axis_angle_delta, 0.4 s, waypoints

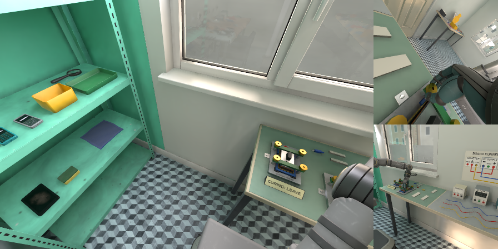R 396 -290 59, 0 0 -100, -97 -25 0, 21, tips 14 22 105, 19 56 107, 3 54 105. Base. Head 26 45. Camera 12 194 593, 63 31 -71, 44 -90 0

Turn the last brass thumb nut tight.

position: 0.1 0.0 0.0; rotation: 0.00 0.00 1.00 46.9; gripper: 3.1; thumb: -0.1 -0.6 0.0; index: 0.0 0.8 -0.1; middle: 0.0 0.8 0.0
base: 0.0 0.0 0.0
head: -0.1 0.0
